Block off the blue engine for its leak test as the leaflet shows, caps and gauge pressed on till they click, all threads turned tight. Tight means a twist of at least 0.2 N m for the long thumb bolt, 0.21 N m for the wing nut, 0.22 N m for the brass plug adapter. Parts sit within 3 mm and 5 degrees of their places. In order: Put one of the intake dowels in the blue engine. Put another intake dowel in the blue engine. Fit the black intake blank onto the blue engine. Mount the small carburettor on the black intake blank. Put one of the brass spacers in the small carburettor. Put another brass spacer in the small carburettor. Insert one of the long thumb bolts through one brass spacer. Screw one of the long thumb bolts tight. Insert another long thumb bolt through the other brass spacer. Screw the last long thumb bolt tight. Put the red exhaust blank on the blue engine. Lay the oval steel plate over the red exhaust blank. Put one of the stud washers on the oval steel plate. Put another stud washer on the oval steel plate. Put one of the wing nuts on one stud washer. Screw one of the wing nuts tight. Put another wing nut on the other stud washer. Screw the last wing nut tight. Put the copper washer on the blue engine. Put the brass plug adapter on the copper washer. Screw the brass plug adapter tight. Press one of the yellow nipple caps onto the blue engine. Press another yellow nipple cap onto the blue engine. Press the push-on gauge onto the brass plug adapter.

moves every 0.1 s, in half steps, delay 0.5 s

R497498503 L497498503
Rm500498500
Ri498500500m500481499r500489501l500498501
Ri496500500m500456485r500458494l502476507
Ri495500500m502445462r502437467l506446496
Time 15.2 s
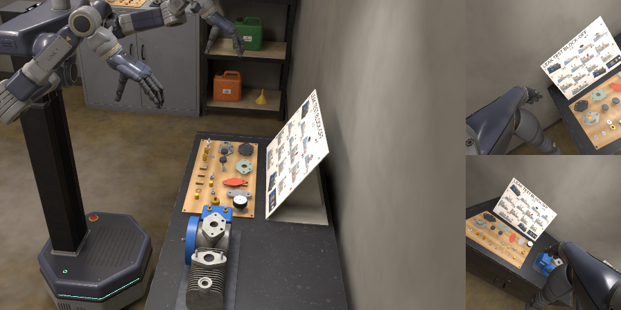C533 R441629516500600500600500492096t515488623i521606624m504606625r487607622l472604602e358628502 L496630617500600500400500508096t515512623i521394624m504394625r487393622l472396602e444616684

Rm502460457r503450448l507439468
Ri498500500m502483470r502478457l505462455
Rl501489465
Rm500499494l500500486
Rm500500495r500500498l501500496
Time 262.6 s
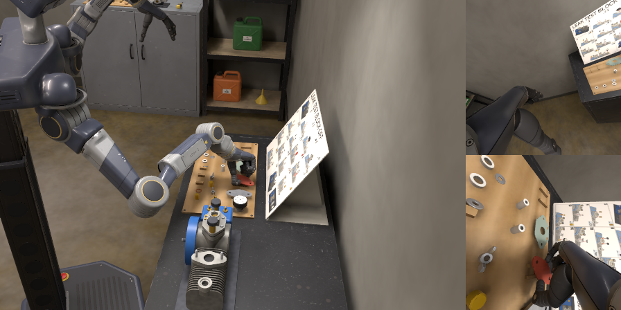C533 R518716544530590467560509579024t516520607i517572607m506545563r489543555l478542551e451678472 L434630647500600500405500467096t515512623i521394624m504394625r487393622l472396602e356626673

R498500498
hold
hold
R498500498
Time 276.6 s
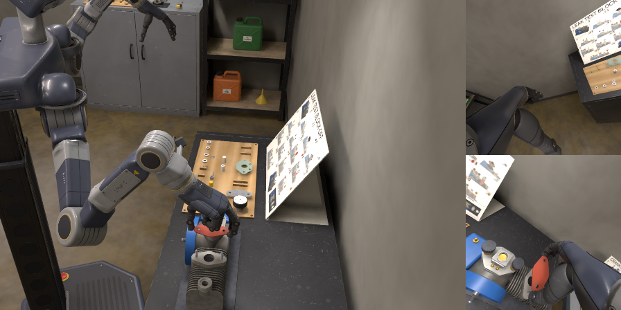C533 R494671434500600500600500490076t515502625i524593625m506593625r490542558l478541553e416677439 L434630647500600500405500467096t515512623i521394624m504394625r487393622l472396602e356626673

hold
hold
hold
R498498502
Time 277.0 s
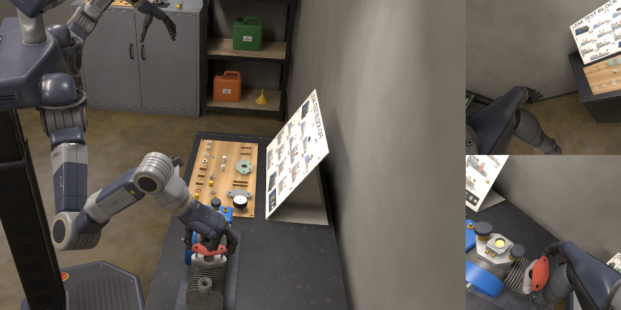C533 R493679430500600500600500491076t515502625i524593625m506593625r490542558l478541553e413681442 L434630647500600500405500467096t515512623i521394624m504394625r487393622l472396602e357626673

hold
hold
R496498501
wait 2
R496506501500502498500
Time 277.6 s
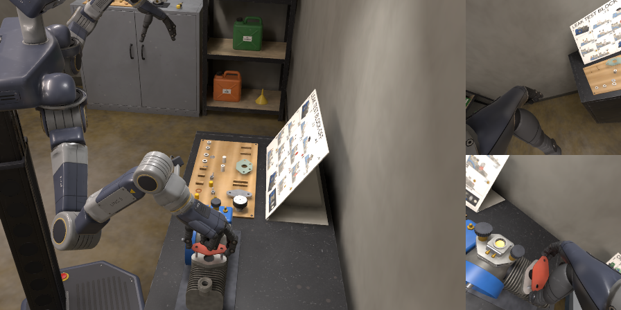C533 R493679431500600500600500491076t515502625i524593625m506593625r490542558l478541553e413681442 L434630647500600500405500467096t515512623i521394624m504394625r487393622l472396602e356626673

R496512501497502497500
R496512501
R496508501498502498500
R496502501500502498500
R498500500
hold
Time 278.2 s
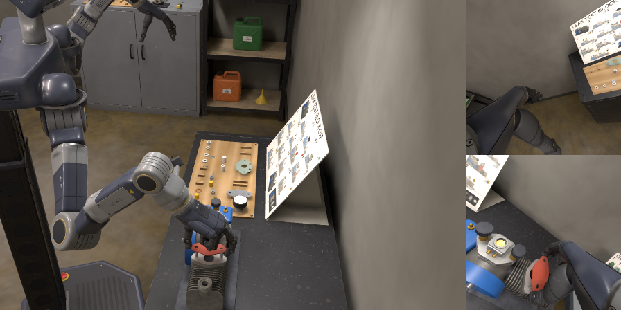C533 R493680431501600500600499490076t515502625i524593625m506593625r490542558l478541553e412682442 L434630647500600500405500467096t515512623i521394624m504394625r487393622l472396602e356626673

hold
hold
R498500500
R498502500498498498500
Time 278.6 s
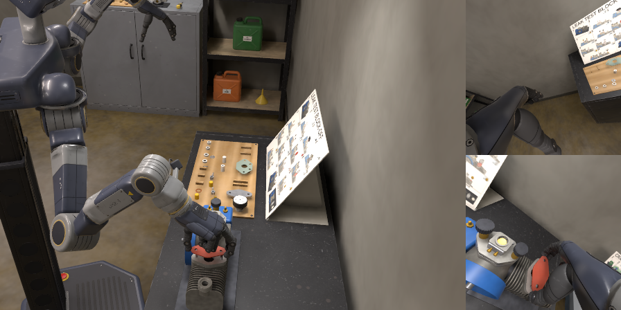C533 R492682431502600498599498489076t515502625i524593625m506593625r490542558l478541553e411684443 L434630647500600500405500467096t515512623i521394624m504394625r487393622l472396602e356626673

R498504500
R498504500
R498504500
R498504500
R498502498
R498502498
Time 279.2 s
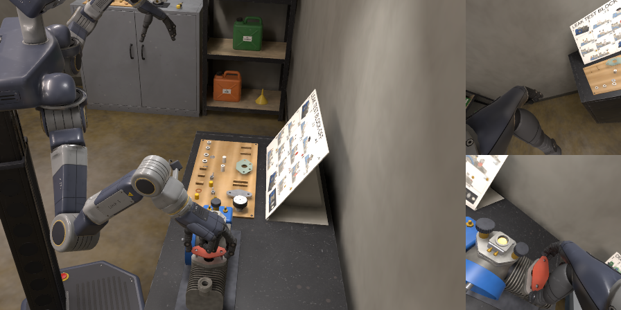C533 R493682431503600498599497490076t515502625i524594625m506593625r490542558l478541553e411684444 L434630647500600500405500467096t515512623i521394624m504394625r487393622l472396602e356626673

R498504500
R498504500t499506500
R498504500
R498504500
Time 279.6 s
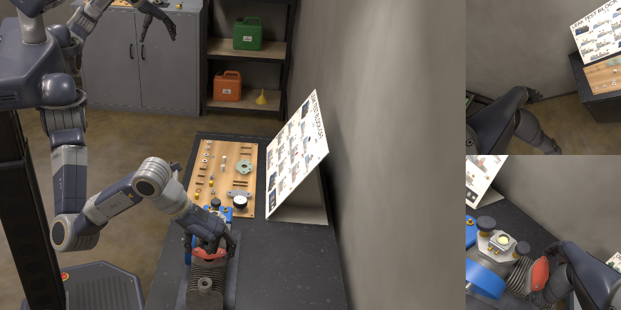C533 R493683431503600498599497490077t515502625i524594625m506593625r490542558l478541553e411685444 L434630647500600500405500467096t515512623i521394624m504394625r487393622l472396602e356626673

R498504498
R498502498
hold
R498502500
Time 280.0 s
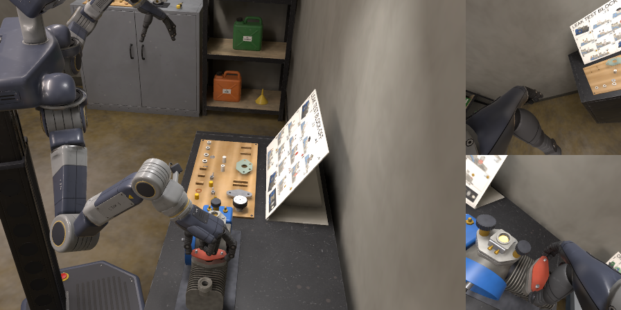C533 R493684431503600498599497490078t515501625i524594625m506593625r490542558l478541553e410686445 L434630647500600500405500467096t515512623i521394624m504394625r487393622l472396602e356626673

hold
hold
R498500498
R498502498
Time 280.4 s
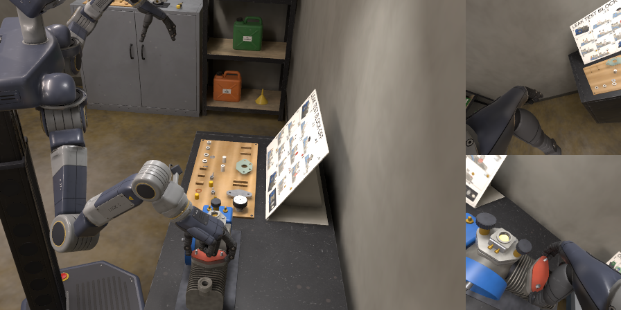C533 R493685431503600498599497490078t515501624i524594625m506593625r490542558l478541553e410686445 L434630647500600500405500467096t515512623i521394624m504394625r487393622l472396602e356626673

R498504498
R498506500
hold
hold
R498502498
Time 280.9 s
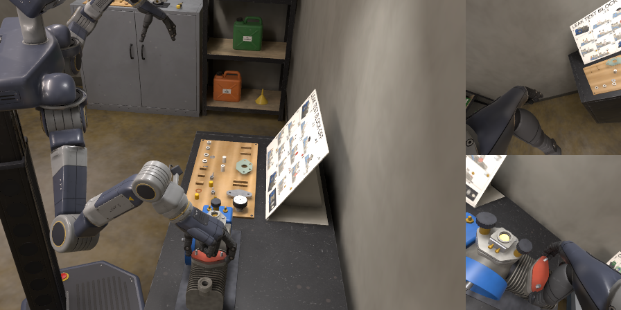C533 R493686431503600498599497490078t515501624i524594625m506593625r490542558l478541553e410687445 L434630647500600500405500467096t515512623i521394624m504394625r487393622l472396602e356626673

R498504498
R498504498
R498504500
hold
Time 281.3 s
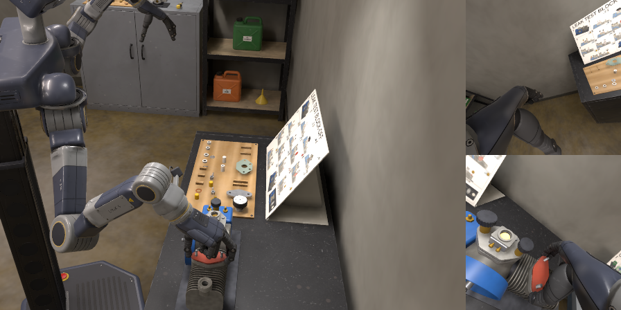C533 R493687431503600498599497490078t515501624i524594625m506593625r490542558l478541553e410687446 L434630647500600500405500467096t515512623i521394624m504394625r487393622l472396602e356626673

hold
R498502498
R498504498
hold
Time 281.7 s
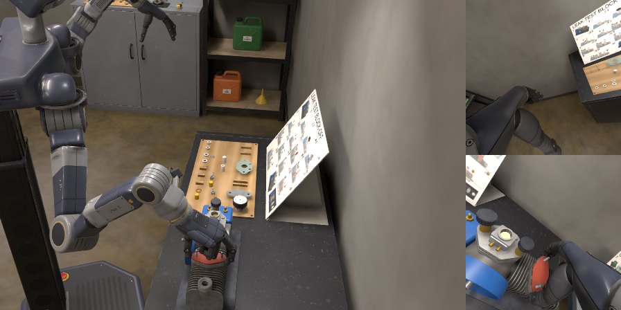C533 R493687431503600498599497490078t515501624i524594625m506593625r490542558l478541553e409688446 L434630647500600500405500467096t515512623i521394624m504394625r487393622l472396602e356626673

hold
hold
hold
hold
Rt500503500i499498500m500499500
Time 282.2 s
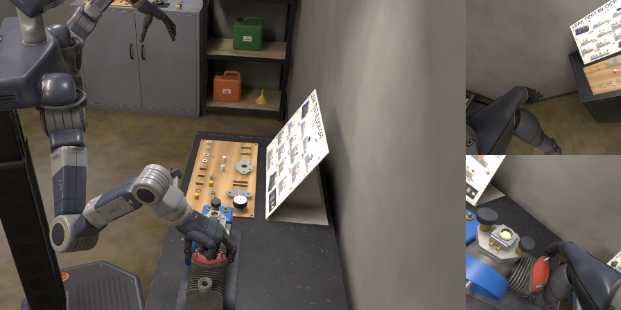C533 R493688431503600497599497490078t515501624i524594625m506593625r490542558l478541553e409688446 L434630647500600500405500467096t515512623i521394624m504394625r487393622l472396602e357626673

Rt501500500i500499500m500499500
Rt500499500i500502500m500502500
Rt500497500i500503500m500503500
Rt500496500i500504500m500504500
Rt500495500i500503500m500504500r500500502l500500501
hold
Ri499500500l501498503
Rr500500502l501498504
Rl500500503
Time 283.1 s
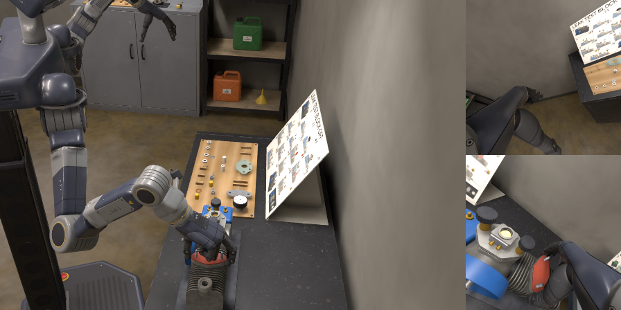C533 R493688431503600498599497490083t515499624i524597625m506596625r490542558l478541553e409688446 L434630647500600500405500467096t515512623i521394624m504394625r487393622l472396602e357626673

Rm501501500r500500502l500500503
Rr500500502
Rr500500502
R498492500t500498500i500502500m500502500r500500502l500500501
R498482500
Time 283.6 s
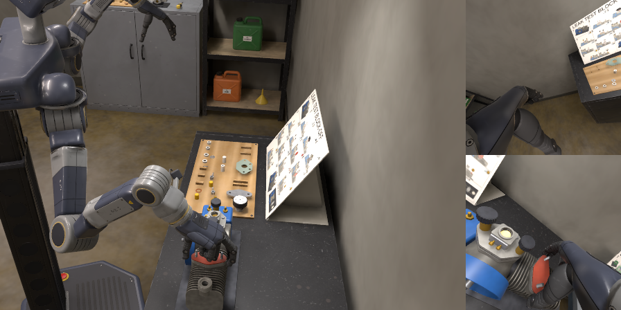C533 R493688431503600498599497490090t515494624i524599625m506599625r490541561l479540556e409688446 L434630647500600500405500467096t515512623i521394624m504394625r487393622l472396602e357626673

R500456508
R502424520r500499501
R507414541
R513428569502500502500r500499501
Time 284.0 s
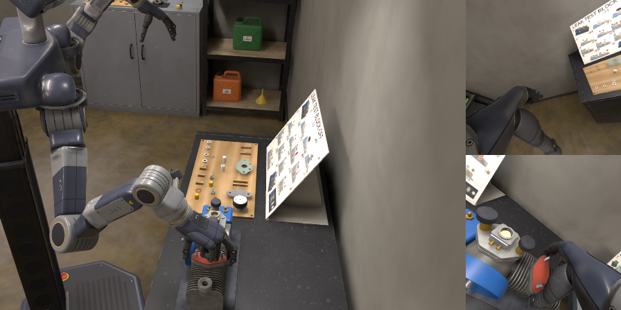C533 R493688431503600498599497490090t515494624i524599625m507600625r490541564l478540559e409688446 L434630647500600500405500467096t515512623i521394624m504394625r487393622l472396602e356626673

R515454591e544472497
R518480601e541486510
R518500604e539500520
R520512604e538506526
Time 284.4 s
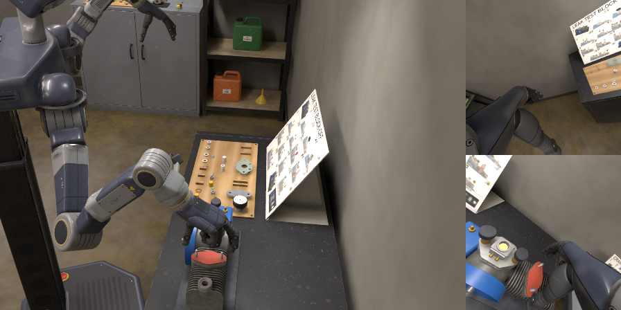C533 R494676434503600497599497490094t515492624i524601625m506601625r490541565l478540559e413683443 L434630647500600500405500467096t515512623i521394624m504394625r487393622l472396602e356626673

R520520604
R520528602502502502500
R518534601
R517538599
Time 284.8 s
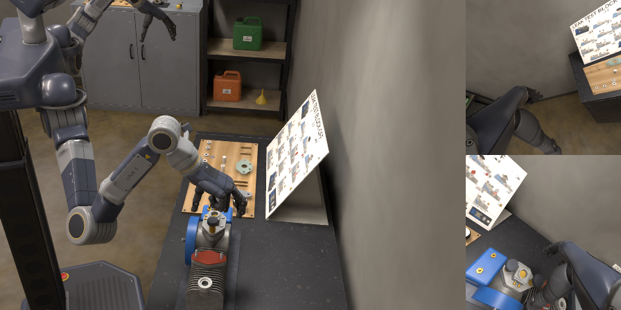C533 R498668454502600498599498490094t515492624i524601625m506601625r490540566l478540559e422677442 L434630647500600500405500467096t515512623i521394624m504394625r487393622l472396602e357626673

R519542596e528512537
R518544594
R518548592
R518552592
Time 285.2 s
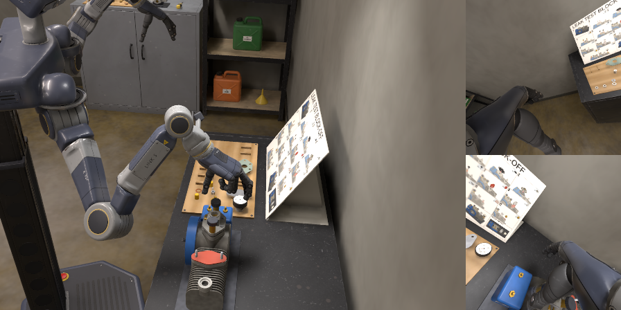C533 R503674476501600499599499489094t515492624i524601625m506601625r490540566l478540559e431679449 L434630647500600500405500467096t515512623i521394624m504394625r487393622l472396602e356626673

R517556590
R517560586502500502500
R515566581e510514539
R514574573e506514536
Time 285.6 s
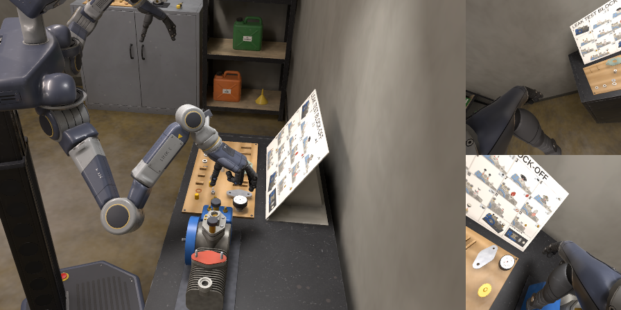C533 R507683497501600499599499489094t515492624i524601625m506601625r490540566l478540559e437682457 L434630647500600500405500467096t515512623i521394624m504394625r487393622l472396602e356626673

R508568556
R505550532
R501528512
R498510500
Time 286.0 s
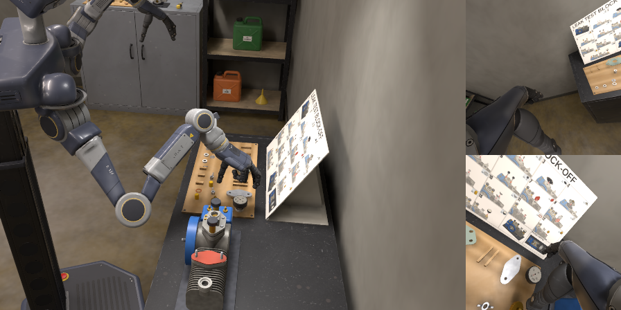C533 R511696517500600500599500489094t515492624i524601625m506601625r490540566l478540559e441686468 L434630647500600500405500467096t515512623i521394624m504394625r487393622l472396602e356626673

hold
hold
hold
hold
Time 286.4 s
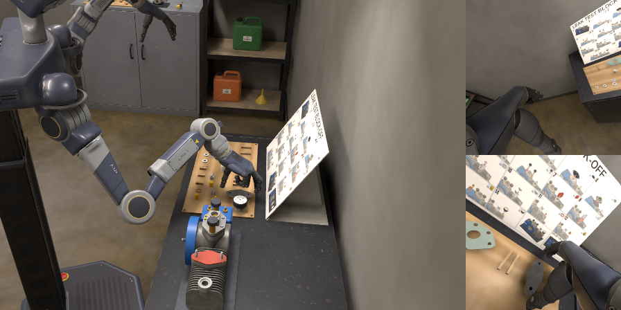C533 R513709528500600500599500489094t515492624i524601625m506601625r490540566l478540559e441689474 L434630647500600500405500467096t515512623i521394624m504394625r487393622l472396602e356626673

hold
R499500496
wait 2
R500498498
hold
R498500498
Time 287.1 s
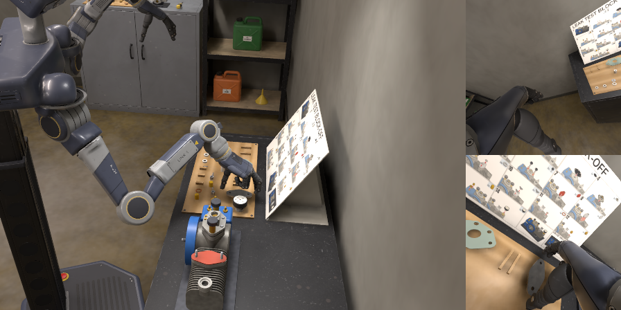C533 R513710528500600500599500489094t515492624i524601625m506601625r490540566l478540559e441690474 L434630647500600500405500467096t515512623i521394624m504394625r487393622l472396602e356626673

R498512498
R498524498500498500500
R500524498
R498516498500498500500
R498506500500498500500
hold
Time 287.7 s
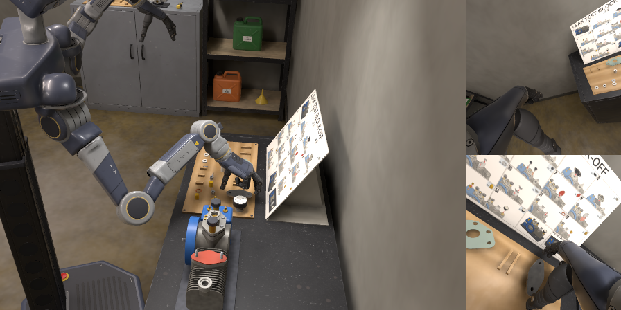C533 R514710527500600500599500489094t515492624i524601625m506601625r490540566l478540559e441690474 L434630647500600500405500467096t515512623i521394624m504394625r487393622l472396602e356626673

hold
hold
Rt500506500i500494500m500495500
hold
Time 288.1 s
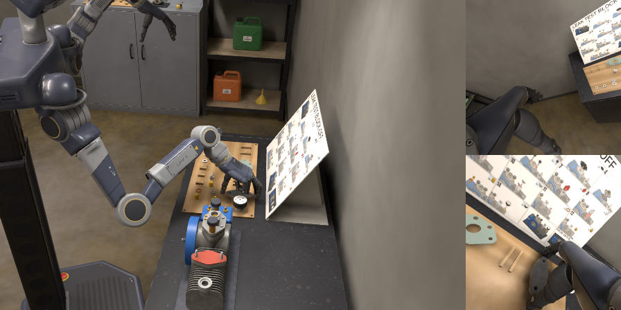C533 R514715527500600500600500490094t515492624i524601625m506601625r490540566l478540559e438692474 L434630647500600500405500467096t515512623i521394624m504394625r487393622l472396602e356626673

Rt500505500i500495500m500495500
Rt500505500i500495500m500495500
Rt500506500i500494500m500495500
Rt500501500m500495500
Rt500502500i500499500m500499500
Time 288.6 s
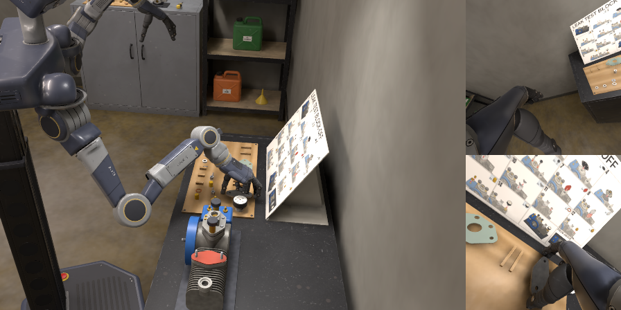C533 R514715527500600500600500491087t515496624i523597625m506599625r490540566l478540559e438692474 L434630647500600500405500467096t515512623i521394624m504394625r487393622l472396602e356626673

Rt500508501i500498501m500499500
Rt500514501i500496501m500497500r500500497l501500498
Rt500515501i499493501m500495500
Rm500494500r500500497l501501497
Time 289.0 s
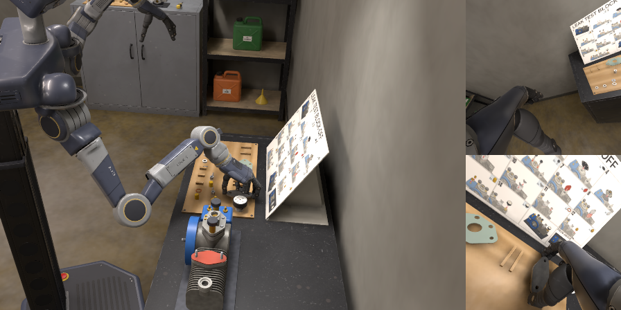C533 R514715527500600500600500491079t515499624i524592625m506593625r490540566l478540559e438692474 L434630647500600500405500467096t515512623i521394624m504394625r487393622l472396602e356626673

Rr500500497
Rt501512501l501500498
Rr500500497l500500498
hold
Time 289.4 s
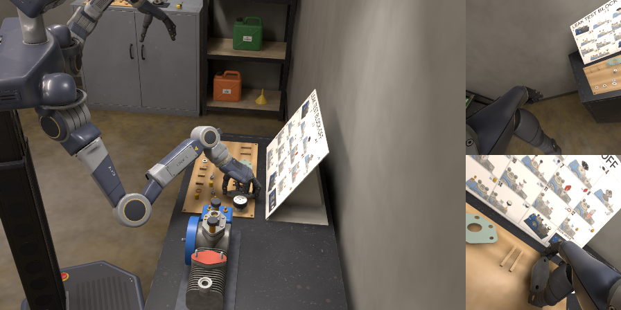C533 R514715527500600500600500491078t515501624i524593626m506593625r490540564l479540558e438692474 L434630647500600500405500467096t515512623i521394624m504394625r487393622l472396602e356626673

R498494498r500501497l500500498
R498482498
R498466498r500501498l500501498
R498454498e523476495
R497436488
R494418471r500501499l500501499
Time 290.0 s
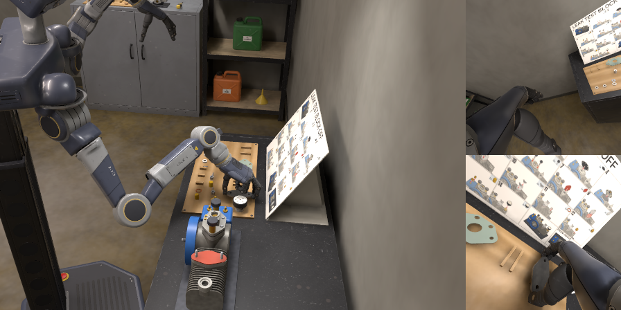C533 R514715527500600500600500491077t515501625i524592626m506593625r490540560l479540554e438692474 L434630647500600500405500467096t515512623i521394624m504394625r487393622l472396602e356626673

R488412452
R484418434
R483428422r500501499e499474457
R481436414
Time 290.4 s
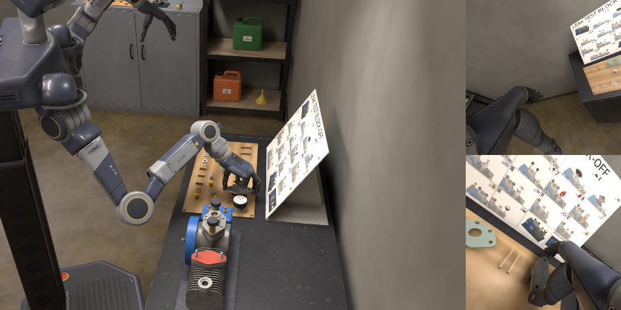C533 R513709527500600500600500491077t515501625i524592626m506593626r490541557l478541552e441690474 L434630647500600500405500467096t515512623i521394624m504394625r487393622l472396602e356626673

R480442408
R480446406
R480450406
R479454404e474482454
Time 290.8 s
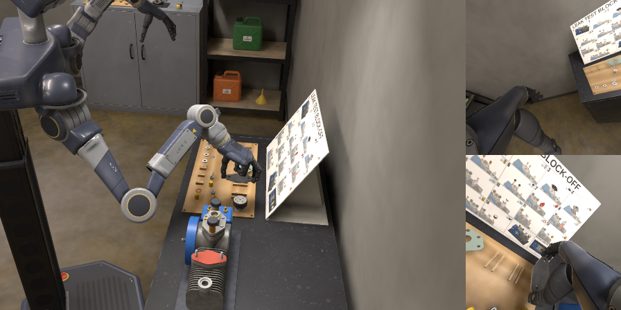C533 R511691518500600500600500491077t515501625i524592626m506593626r490542556l478542551e444684469 L434630647500600500405500467096t515512623i521394624m504394625r487393622l472396602e356626673

R479460402e469482453
R476464399
R476468399
R478472398
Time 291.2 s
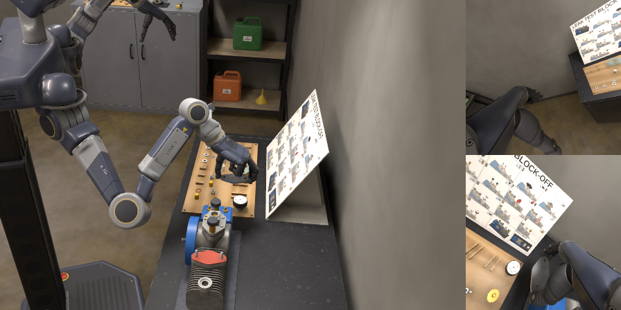C533 R508678499500600500600500491077t515501625i524592626m506593626r490543556l478542551e441680459 L434630647500600500405500467096t515512623i521394624m504394625r487393622l472396602e356626673

R478478396
R477484394
R476494397e459494470
R476506397
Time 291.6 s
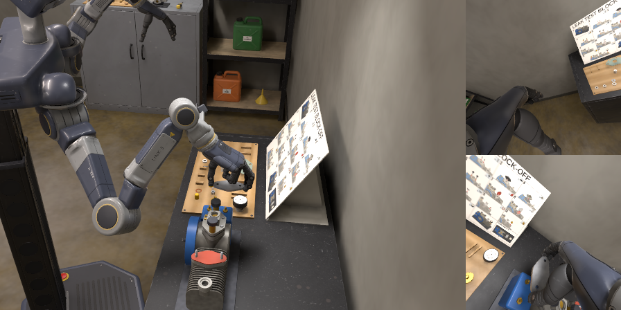C533 R503670477500600500600500491077t515501625i524592626m506593626r490543556l478542551e434677450 L434630647500600500405500467096t515512623i521394624m504394625r487393622l472396602e356626673

R477526405
R483550420
R488558445
R493548475
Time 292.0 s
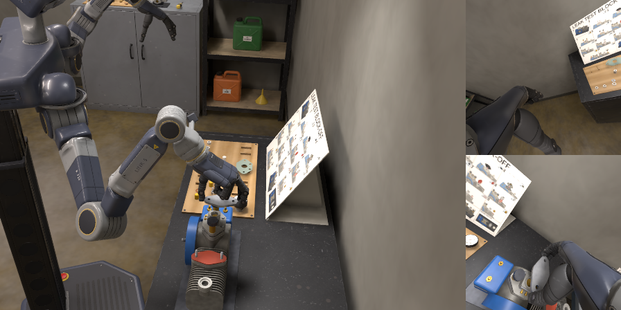C533 R499665455500600500600500491077t515501625i524592626m506593626r490543556l478542551e427675443 L434630647500600500405500467096t515512623i521394624m504394625r487393622l472396602e356626673

R495528495
R496510501
hold
hold
